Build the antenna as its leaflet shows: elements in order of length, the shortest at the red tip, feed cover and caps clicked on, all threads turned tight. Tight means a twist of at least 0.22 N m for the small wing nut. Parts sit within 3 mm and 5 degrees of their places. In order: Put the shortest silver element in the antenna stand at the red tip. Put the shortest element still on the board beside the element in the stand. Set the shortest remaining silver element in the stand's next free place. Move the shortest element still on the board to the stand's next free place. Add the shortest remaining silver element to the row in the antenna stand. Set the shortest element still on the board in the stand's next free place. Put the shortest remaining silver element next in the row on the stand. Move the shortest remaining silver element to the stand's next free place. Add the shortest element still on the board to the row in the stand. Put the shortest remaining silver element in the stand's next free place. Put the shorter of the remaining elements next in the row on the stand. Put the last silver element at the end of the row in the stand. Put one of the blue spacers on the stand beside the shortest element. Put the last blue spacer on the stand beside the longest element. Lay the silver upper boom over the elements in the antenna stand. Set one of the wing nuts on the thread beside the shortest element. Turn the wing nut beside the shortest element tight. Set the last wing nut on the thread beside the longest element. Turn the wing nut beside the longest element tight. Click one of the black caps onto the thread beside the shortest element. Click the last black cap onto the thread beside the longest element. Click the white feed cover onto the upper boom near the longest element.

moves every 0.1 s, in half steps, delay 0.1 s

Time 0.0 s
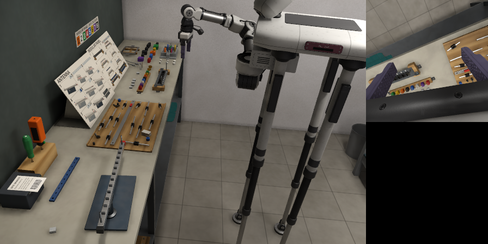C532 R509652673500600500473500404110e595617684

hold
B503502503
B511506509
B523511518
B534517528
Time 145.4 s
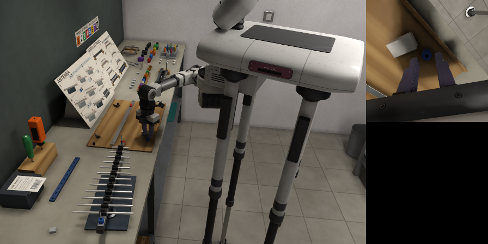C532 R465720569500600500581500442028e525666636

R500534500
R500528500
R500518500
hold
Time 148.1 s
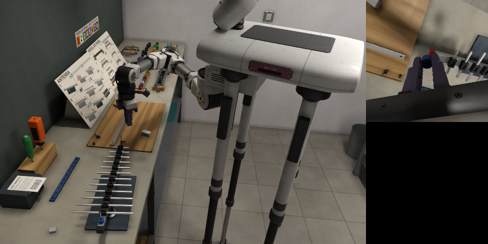C532 R445686539500600500547500412016e485640622

R469510452
R483520474498504502500
R494516490
hold
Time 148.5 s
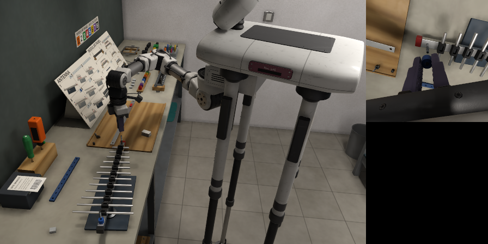C532 R439688531500600500542500409016e475638613

hold
R502514502
R502528502
R502532500
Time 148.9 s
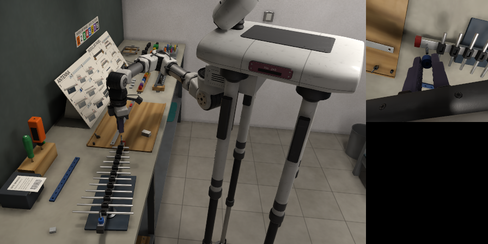C532 R439690531500600500542500409016e475639613

R500526498
R500522500
R500518500
R500510500
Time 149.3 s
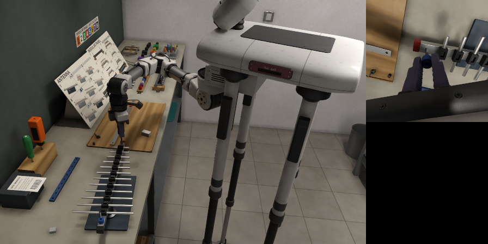C532 R440695531500600500542500409016e475642614

R500504500
hold
hold
R500512500
R500524500
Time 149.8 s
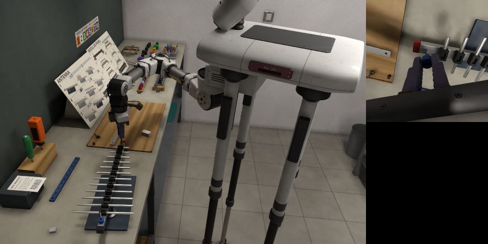C532 R440696531500600500542500409016e475643614

R500528500e500504500
R500524500e500506500
R500516500
hold
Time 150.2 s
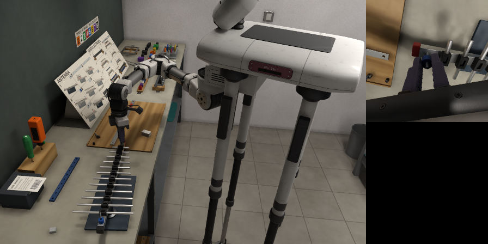C532 R440701531500600500542500409016e475645614

hold
R500504498
R500500498
R500502498
hold
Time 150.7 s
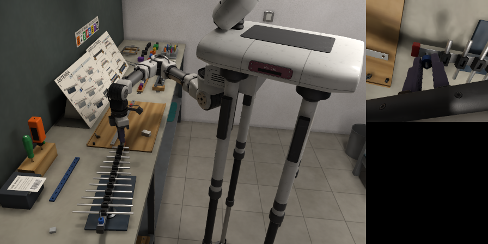C532 R440701531500600500542500409016e475645614

R500504500
R500504500
R500504500
hold
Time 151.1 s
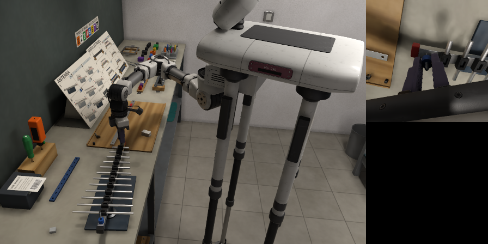C532 R440702531500600500542500409016e475646614

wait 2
R500510500
R500520500
R500524500
R500522500
